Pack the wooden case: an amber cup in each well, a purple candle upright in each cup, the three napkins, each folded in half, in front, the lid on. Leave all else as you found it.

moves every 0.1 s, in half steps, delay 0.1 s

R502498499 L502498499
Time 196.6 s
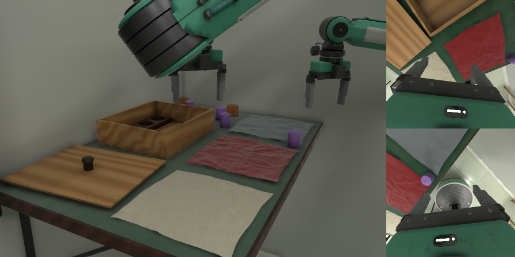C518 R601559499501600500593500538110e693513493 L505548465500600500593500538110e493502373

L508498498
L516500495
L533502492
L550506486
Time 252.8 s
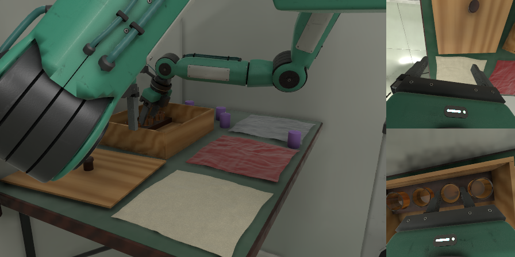C518 R461584533462590520547500589048e573534504 L461555415500600500555500584110e471518324

R503500501500500500508
hold
hold
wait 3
R502490499
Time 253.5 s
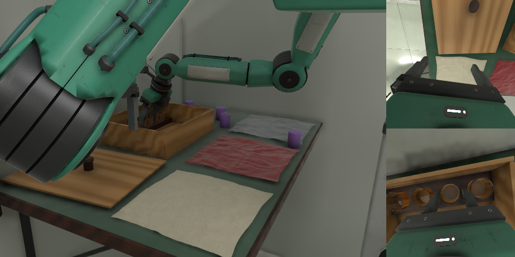C518 R461584533462590520547500589056e573534504 L461555415500600500555500584110e471518324

R503480498
R508464498
R511450495
R513436494
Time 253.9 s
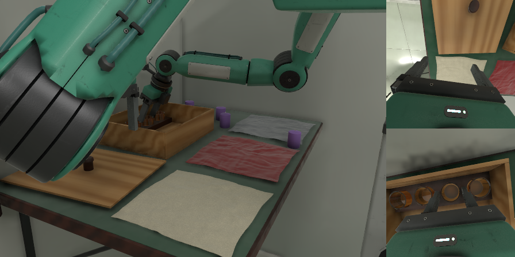C518 R462578533462590520547500589056e574534505 L461555415500600500555500584110e471518324

R516430495
R519434505499502498500
R524444516498504497500
R531460540497506495500
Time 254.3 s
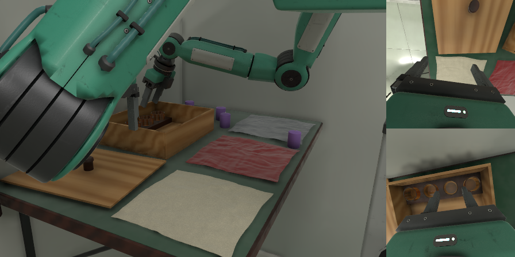C518 R465565533463591520547500588056e576533508 L461555415500600500555500584110e471518324

R539482560494510494500
R546494575493512492500
R546498580493512492500
R547498581495514491500
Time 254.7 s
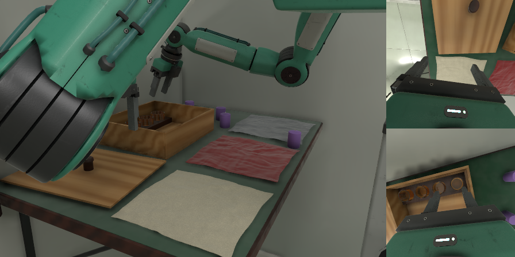C518 R473561546469593519554501584056e578530514 L461555415500600500555500584110e471518324

R547500581495514491500
R546500580495514491500
R547500581495514491500
R546498580493514492500
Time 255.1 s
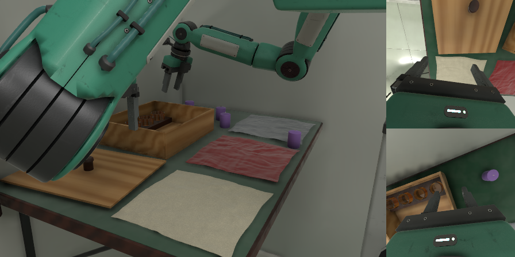C518 R483561564477596518562501578056e580526521 L461555415500600500555500584110e471518324

R546498580493514492500
R546498580493514492500
R548500579495512491500
R539508565496510493500
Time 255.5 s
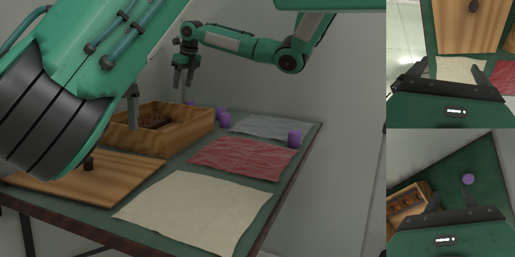C518 R492561581484598514570501572056e581521528 L461555415500600500555500584110e471518324

R532520553496508493500
R519534531498506497500
R508546514
R501550502
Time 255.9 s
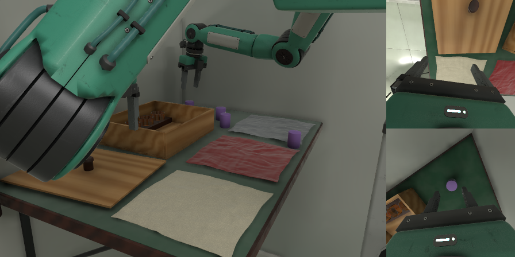C518 R498567591488599512574500568056e580520530 L461555415500600500555500584110e471518324

R498548501
R497544499
R498538501
R499528498
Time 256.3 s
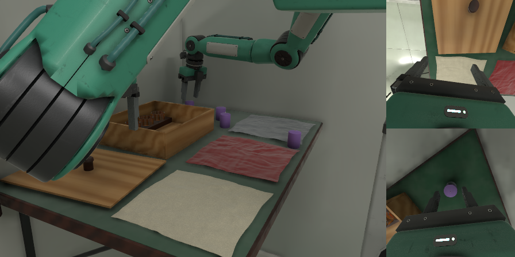C518 R497578592488598513574500568056e578520528 L461555415500600500555500584110e471518324

R499516498
hold
hold
R502498499
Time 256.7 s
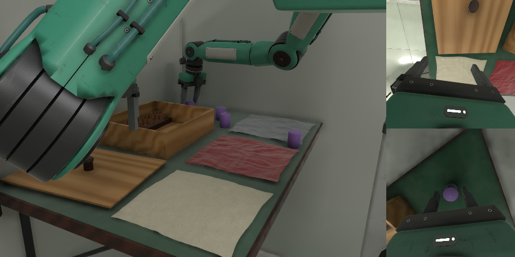C518 R497581592488598513574500568056e577521528 L461555415500600500555500584110e471518324

hold
R502498499500500500497
hold
R502498499500500500497
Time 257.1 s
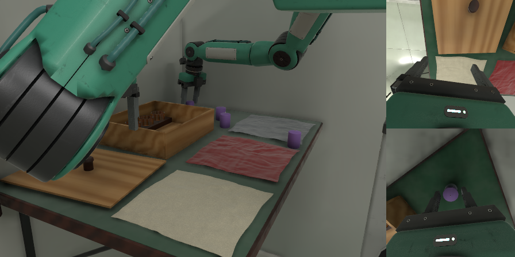C518 R497581592488598513574500568053e577521528 L461555415500600500555500584110e471518324

hold
R501496497500500500497
hold
R502498499500500500497
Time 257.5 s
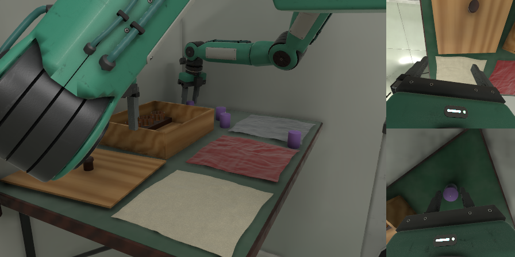C518 R497581592488598513574500568047e577521528 L461555415500600500555500584110e471518324

hold
R502498499500500500497
hold
R502498499500500500497
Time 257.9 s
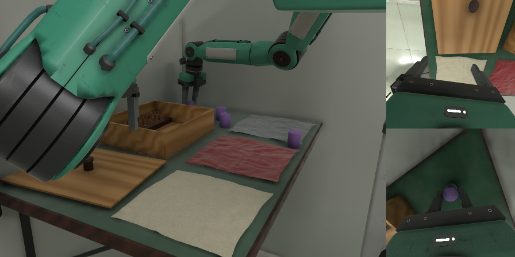C518 R497581592488599513574500568041e577521528 L461555415500600500555500584110e471518324

hold
R501498497500500500497
hold
hold
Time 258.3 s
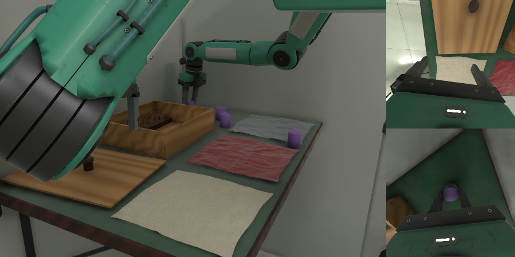C518 R497582592488599513574500568037e577521528 L461555415500600500555500584110e471518324

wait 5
R501490497
R502480496
R506462494
R509450492
